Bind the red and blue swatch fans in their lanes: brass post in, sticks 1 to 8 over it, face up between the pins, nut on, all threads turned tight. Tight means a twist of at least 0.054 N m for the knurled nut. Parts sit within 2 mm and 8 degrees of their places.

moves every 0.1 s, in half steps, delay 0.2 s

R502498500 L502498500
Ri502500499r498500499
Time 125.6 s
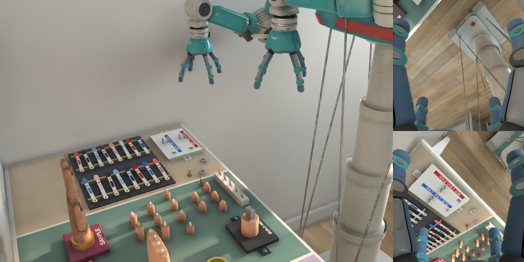C528 R500610563500600501547501412126t500427623i572500623m500572623r428500623e557580599 L550587486501600500453500588126t500573623i573500623m500427623r427500623e586526424

Ri509500496r491500496
Ri512500494r488500494
Ri520500488r480500488
hold
Ri512500491r488500491
Ri506500495r494500495
hold
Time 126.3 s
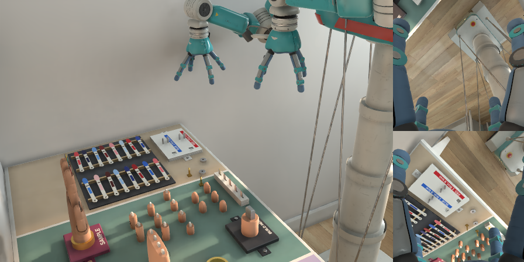C528 R500610563500600501547501412126t500427623i590500614m500572623r410500614e557580599 L550587486501600500453500588126t500573623i573500623m500427623r427500623e586526424

Rt500501500m500499500
Rt500509500m500491500 L502494500
R502498498t500512500m500488500e496496507 L502492500
R505498495t500511500m500489500e496494511 L502488502
R506500491t500508499m500490499e496494509 L502486502
R506500491t500506500m500490500e496494507 L502486500
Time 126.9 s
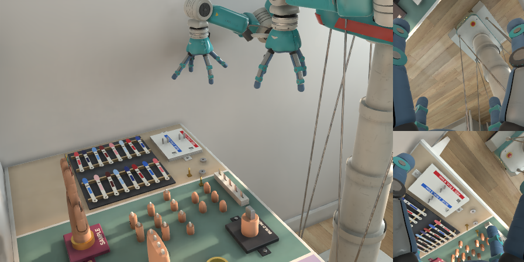C528 R500610562500600501547501412112t500437624i596500609m500563624r404500609e557579600 L550587486501600500453500588126t500573623i573500623m500427623r427500623e585526424

R505500493t500505500m500489500e496494509 L500488500
Rt500506500m500488500 L500490500
Rt500507500m500489500
Rt500508500m500489500
Rt500508500m500488500
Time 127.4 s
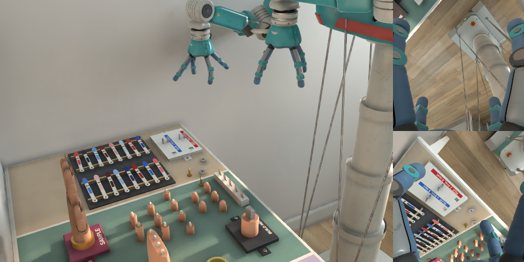C528 R501611561500600501547501412091t500445623i596500609m500549623r404500609e556578601 L550584486501600500453500588126t500573623i573500623m500427623r427500623e585525424

Rt500508500m500488500
Rt500507500m500488500
Rt500510500m500487500
R504496501t500512500m500487500 L504496503
Rt500512500m500487500
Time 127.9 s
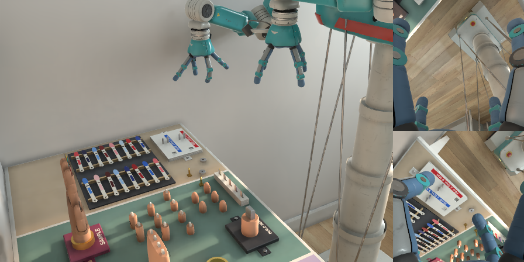C528 R501611561500600501547501412063t500457623i596500609m500533624r404500609e556578601 L550584486501600500453500588126t500573623i573500623m500427623r427500623e585525424

Rt500512500m500488500
Rt500513500m500493500
Rt500513500m500495499
Rt500506499m500496498
Rt500507497i499500501m500487494r501500501
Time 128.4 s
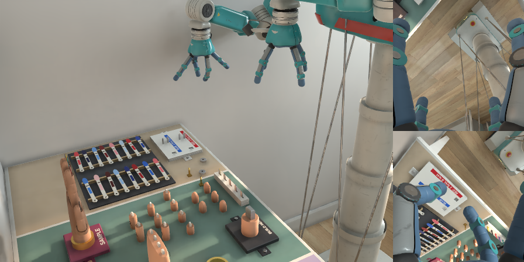C528 R501611561500600501547501412029t500475623i596500609m500517624r404500609e556578602 L550584487501600500453500588126t500573623i573500623m500427623r427500623e585525424

Rt500504500i500500499m500499500r500500499 B500500501
Rt500507497i499500501m500492496r501500501 B502500506
Rt500512494i497500503m500486491r503500503 B504500516
Rt500500501i502500498m500505502r498500498 B506500529
R500496498i502500498r498500498 L502498498 B509501540
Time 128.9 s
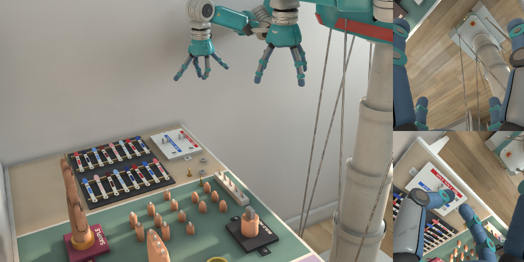C528 R501611560500600501548501412010t500486622i595500610m500510621r405500610e556578601 L550584486500600500452500588126t500573623i573500623m500427623r427500623e585525424

B511502547
B513503554
R498498498m500502501 L498498498 B515505561
B517507564
B518509562
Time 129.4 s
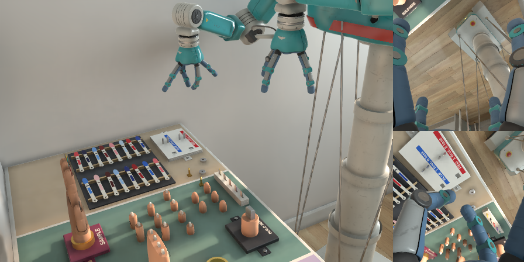C528 R489610533500600501563500423014t500486623i596500609m500514623r404500609e532578580 L551584469500600500437500578126t500573623i573500623m500427623r427500623e600525413

B518511560
B519513559
L502498502 B520515556
B520518555
B521519554
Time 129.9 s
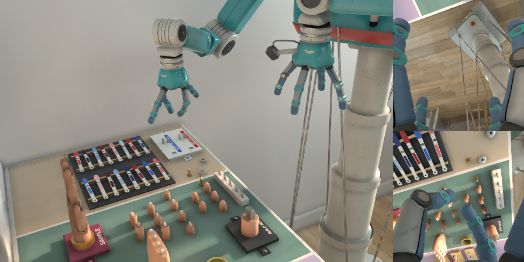C528 R481610490500600501582500443015t500486623i596500609m500514623r404500609e512578551 L558584446500600500418500558126t500573623i573500623m500427623r427500623e618525405

B520521548
B518523542
B516524534
R502498502 B514526525
B511528515
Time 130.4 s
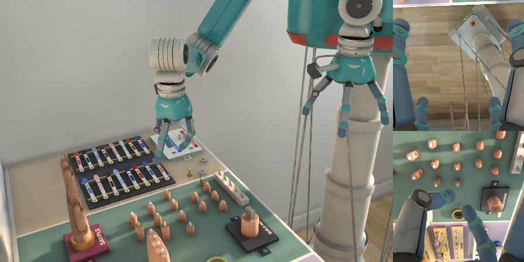C528 R485610443500600501595501468015t500486623i596500609m500514623r404500609e496578507 L572584423500600500405500532126t500573623i573500623m500427623r427500623e642525400

R500498502 B508529506
B505530496
hold
R500496508
hold
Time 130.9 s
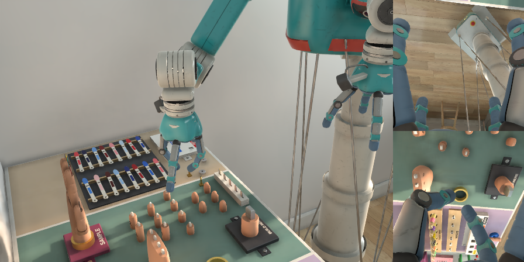C528 R488611427500600501597501477015t500486623i596500609m500514623r404500609e494578496 L576584414500600501403500524126t500573623i573500623m500427623r427500623e647525399

hold
hold
hold
hold
B500500500
